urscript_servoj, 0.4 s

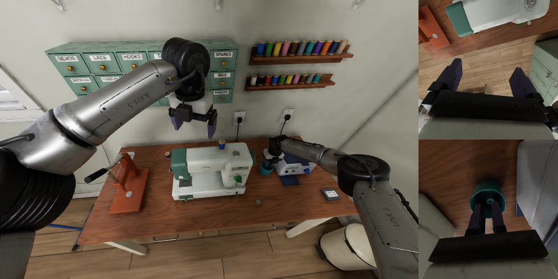R joints 78 50 -111 56 101 -61 -160, 584 -516 87, 1 0 -100, -28 -96 0, 16. L joints 107 -1 -81 65 -78 103 30, 544 -86 510, 2 -3 -100, -62 -78 1, 94. Torso joints 618. Base. Camera 237 -26 770, 67 -23 -71, -32 -95 0
servoj([1.3644, 0.8786, -1.9346, 0.9738, 1.7646, -1.0613, -2.7879]) # right
rq_move(210) # right
servoj([1.8694, -0.0114, -1.4092, 1.1279, -1.3667, 1.7991, 0.5168]) # left
rq_move(0) # left
set_torso([0.618])
set_base([0.000, 0.000, 0.0000])

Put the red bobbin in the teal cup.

servoj([1.3699, 0.8833, -1.9313, 0.9820, 1.7621, -1.0720, -2.7853]) # right
set_base([0.000, 0.000, -0.0001])
